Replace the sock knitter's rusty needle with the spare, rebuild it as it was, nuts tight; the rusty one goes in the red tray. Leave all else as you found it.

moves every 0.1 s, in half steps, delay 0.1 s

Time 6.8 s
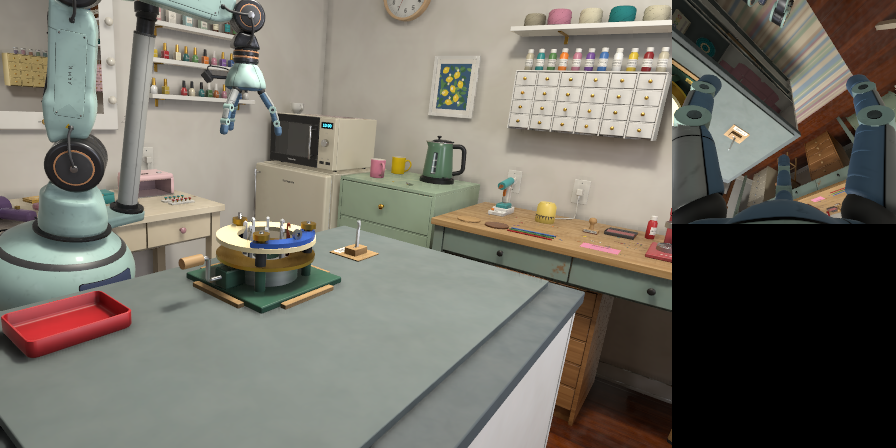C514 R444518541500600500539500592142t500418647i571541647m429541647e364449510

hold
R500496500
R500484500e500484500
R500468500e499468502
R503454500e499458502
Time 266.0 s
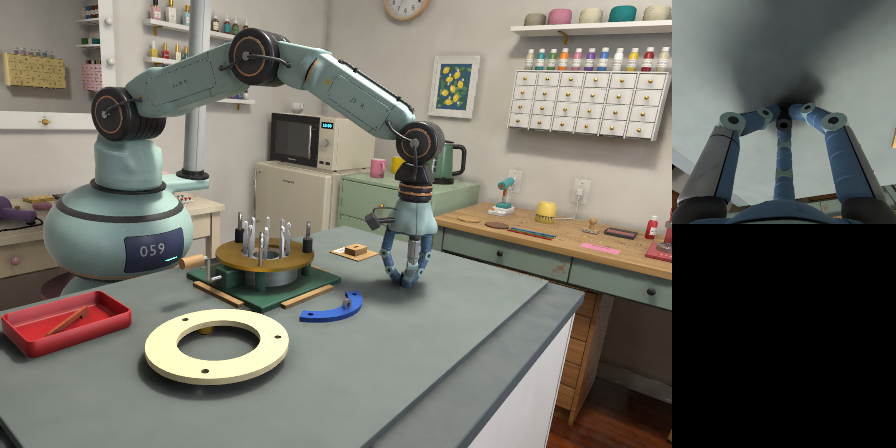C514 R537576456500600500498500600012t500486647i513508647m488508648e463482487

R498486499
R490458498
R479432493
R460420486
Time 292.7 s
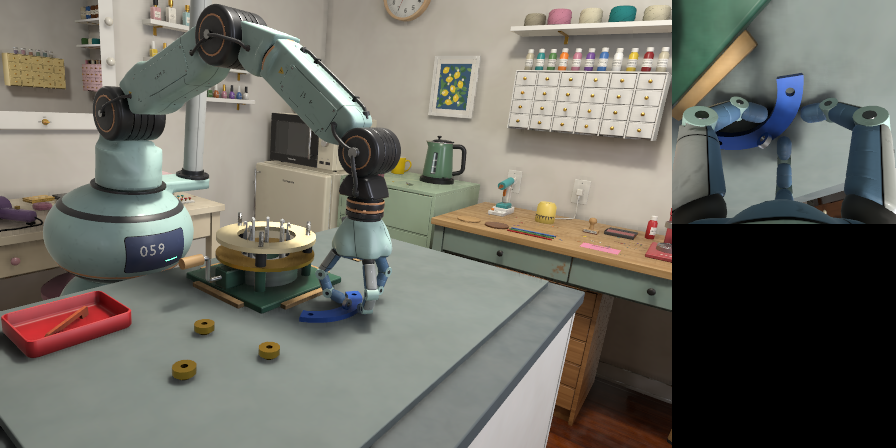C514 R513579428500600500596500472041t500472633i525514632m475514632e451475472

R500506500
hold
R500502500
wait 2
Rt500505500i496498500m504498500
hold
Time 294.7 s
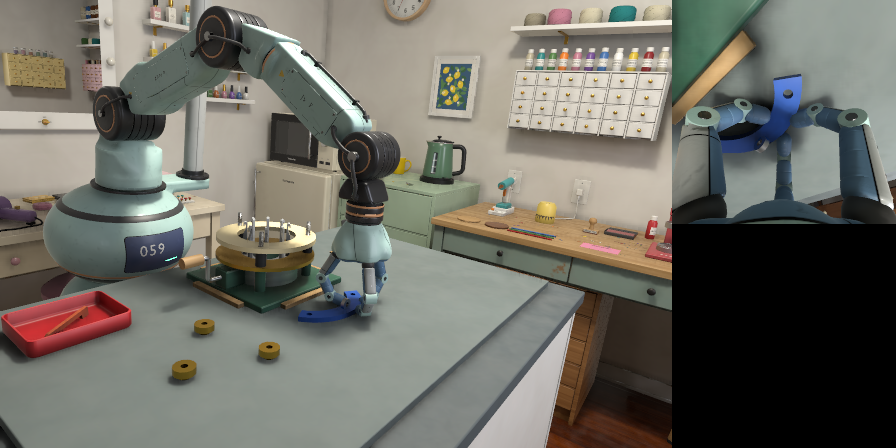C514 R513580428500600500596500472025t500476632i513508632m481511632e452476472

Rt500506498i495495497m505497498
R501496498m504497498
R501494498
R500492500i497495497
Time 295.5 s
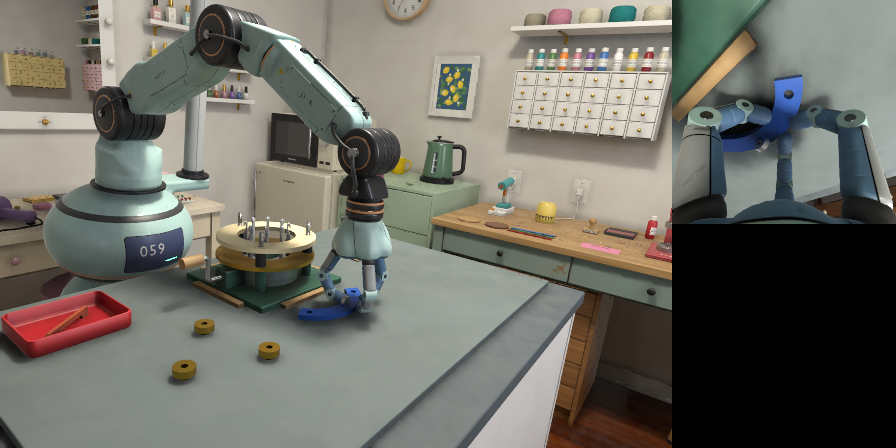C514 R513579428500600500596500472022t500477633i511509632m484510631e451475472

hold
R500492500
R500482500
R500466500
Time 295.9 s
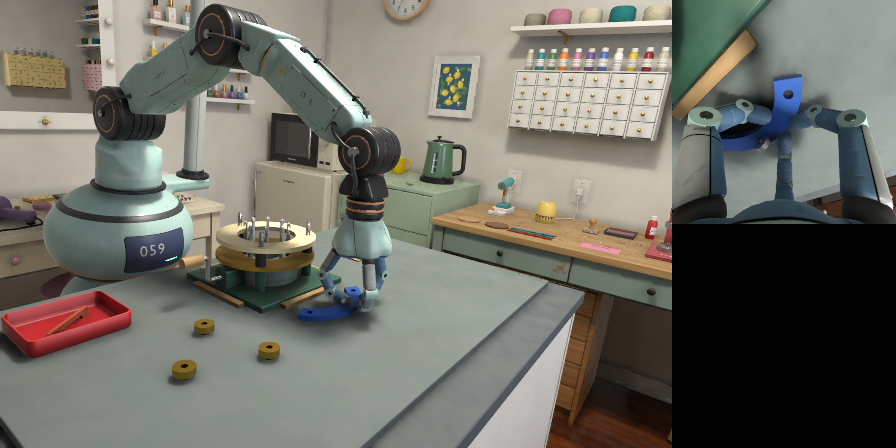C514 R513578428500600500596500472022t500476633i512508632m484510631e451475473

R499452502
R499434502
R496422505497500501500
R489410510t500505497i500495499
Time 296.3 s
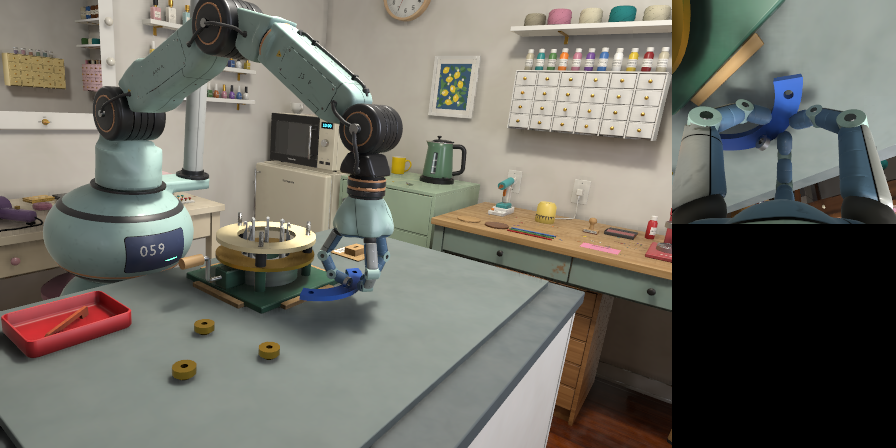C514 R513568428500600500596500472022t500476633i512508632m484510631e449470474

R476406520
R462414531497500501500
R448428542
R436456554t500506497i498494498
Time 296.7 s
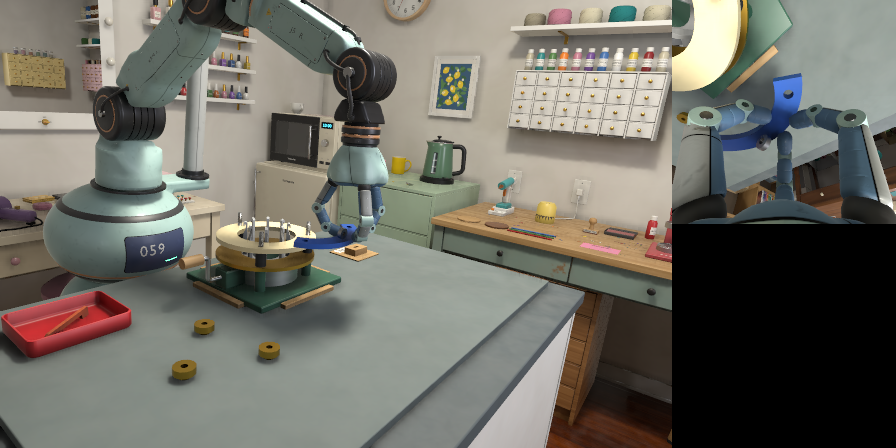C514 R508549432500600498596499472022t500476633i512508632m484510631e442456480

R429488558499500502500i498494497m502497498
R440512549m503497498
R458528534
R479528517500502500500
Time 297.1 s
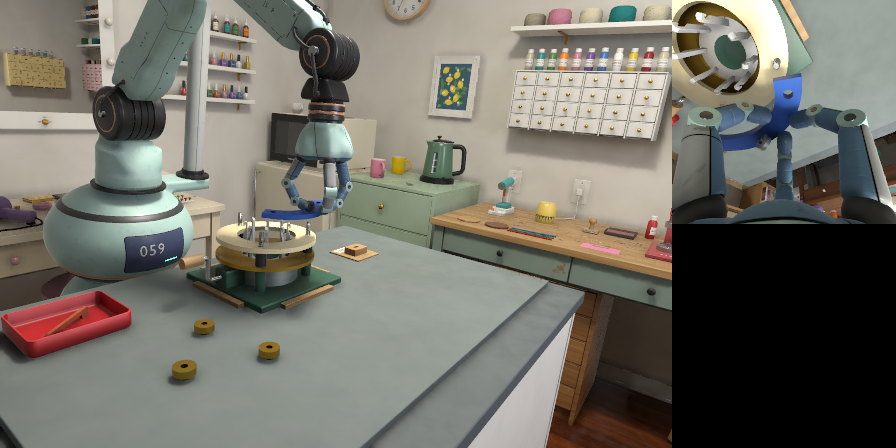C514 R494545444500600496596499472022t500476633i512508632m484510631e431442489

R493520506
hold
R500504500
hold
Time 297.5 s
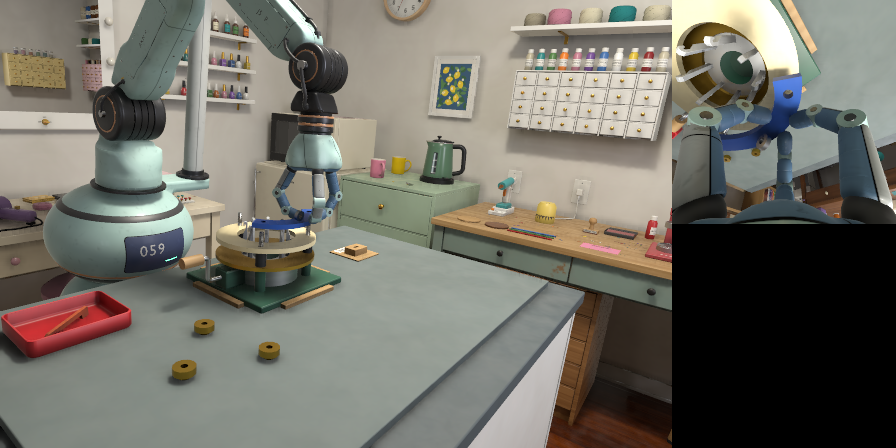C514 R492550446500600496596499472022t500476633i512508632m484510631e431441489

hold
hold
R499502497495502496500
R497502497489506491500
R499504497
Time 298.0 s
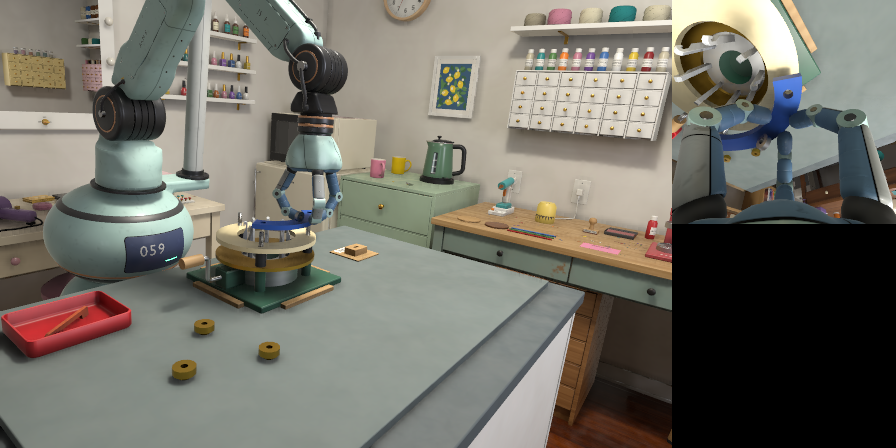C514 R492550446501600495596497471022t500476633i512508632m484510631e430441489

R500506500497502497500
R501512498
R500512500
R500508500t500507496m502497498
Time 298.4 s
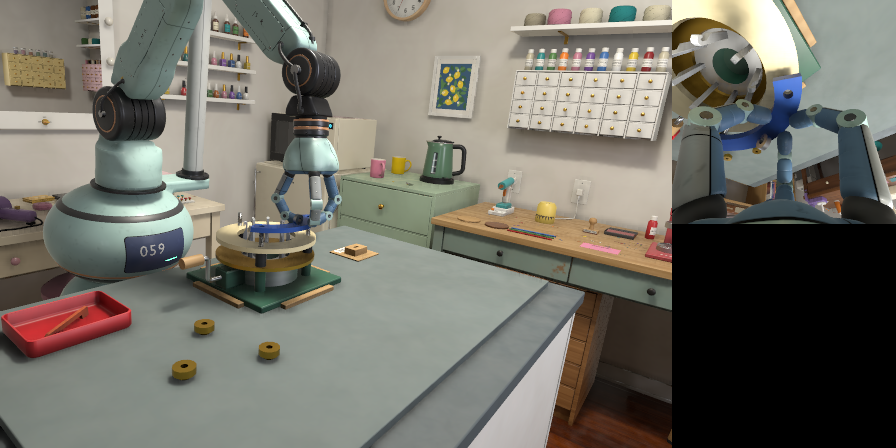C514 R492551445505599491595493469022t500476633i512508632m484510631e429440490

hold
hold
R500508500
R500516500
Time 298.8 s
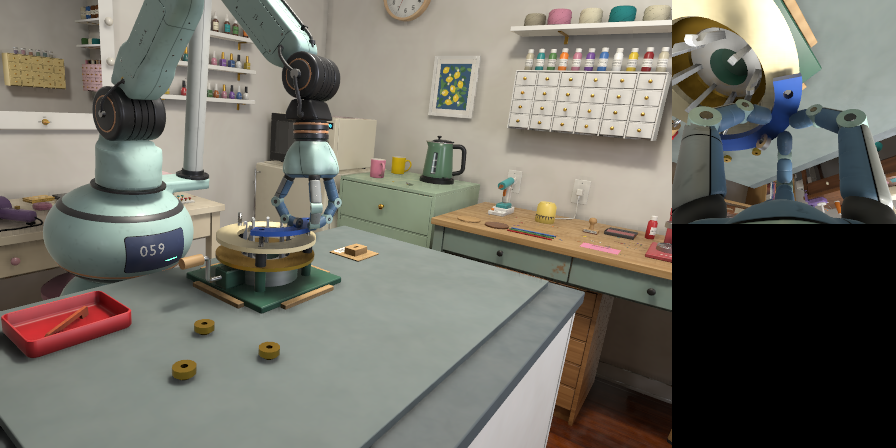C514 R492553445505599491595493469022t500476633i512508632m484510631e430440490

R499520502
R500520500
R500514500
R500506500
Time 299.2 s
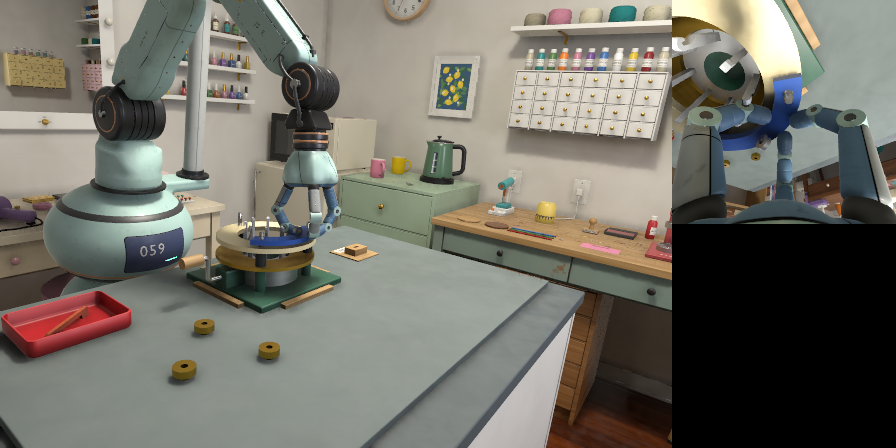C514 R492557445505599491595493469022t500476633i512508632m484510631e431442489

R500502500
R500502500
hold
hold
hold
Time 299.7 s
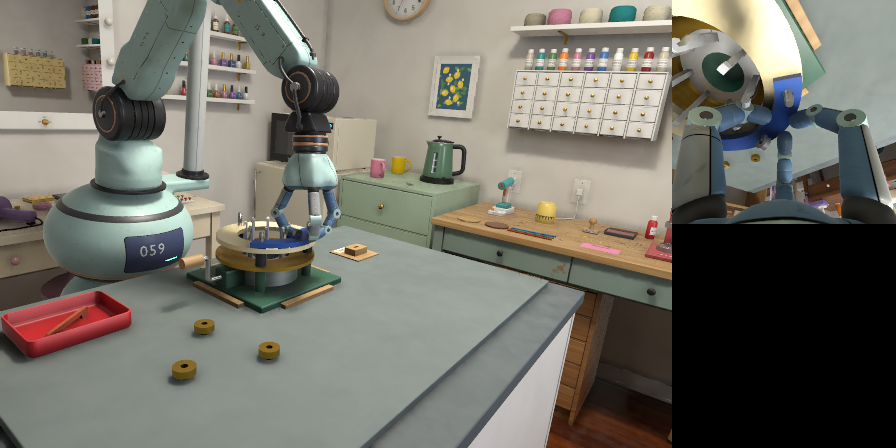C514 R492558445505599491595493469022t500476633i512508632m484510631e432442489

R500500500t500503498i499497499m501498500
Rt500501500i499500500m501500500
Rt500498500i502501500m498501500
Rt500495500i504502500m496502500
Rt500492500i513506500m492504500
